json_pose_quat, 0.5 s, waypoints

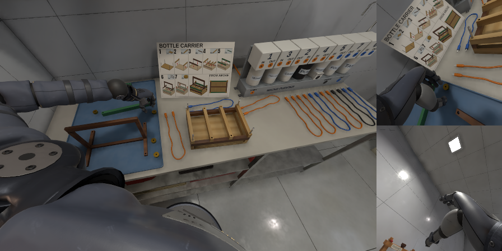R 417 18 908, 98 20 -2, 1 5 100, 96, tips 15 -12 123, 21 106 124, 4 106 125, -13 107 122, -28 104 102. L 482 417 95, 0 4 -100, -100 9 0, 32, tips 15 -23 124, 21 -70 125, 4 -70 125, -12 -71 122, -27 -73 109. Base. Head 25 55. Camera 115 30 645, 52 24 -82, 42 -91 0
{"right": {"position": [0.417, 0.018, 0.908], "rotation": [0.458, 0.438, 0.564, 0.530], "gripper": 0.096, "thumb": [0.015, -0.012, 0.123], "index": [0.021, 0.106, 0.124], "middle": [0.004, 0.106, 0.125], "ring": [-0.013, 0.107, 0.122], "little": [-0.028, 0.104, 0.102]}, "left": {"position": [0.482, 0.417, 0.095], "rotation": [0.015, -0.673, 0.739, 0.016], "gripper": 0.032, "thumb": [0.015, -0.023, 0.124], "index": [0.021, -0.070, 0.125], "middle": [0.004, -0.070, 0.125], "ring": [-0.012, -0.071, 0.122], "little": [-0.027, -0.073, 0.109]}, "base": [0.000, 0.000, 0.000], "head": [0.429, 0.961]}

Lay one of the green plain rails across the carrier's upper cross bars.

{"left": {"position": [0.481, 0.547, 0.070], "rotation": [0.003, -0.863, 0.506, 0.002], "thumb": [0.015, -0.023, 0.125], "index": [0.021, -0.071, 0.125], "little": [-0.028, -0.072, 0.109]}, "head": [0.431, 0.959]}
